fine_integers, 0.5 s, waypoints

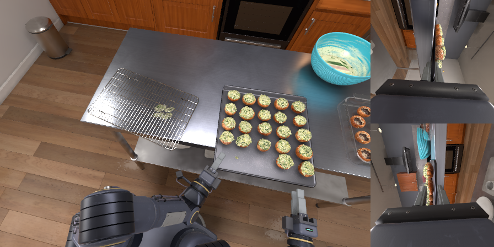R 307 -443 16, 100 -3 -4, -4 -6 -100, 27. L 388 -183 4, 91 -41 0, 0 0 100, 7. Camera 150 -94 676, 45 9 -89, 21 -98 0
30697,-44274,1607,-12736,12278,-12523,2699,38765,-18297,352,13814,8896,8890,694

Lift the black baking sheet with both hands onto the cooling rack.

31928,-44207,302,-12867,10749,-10707,2798,38785,-18285,405,13824,8904,8885,18
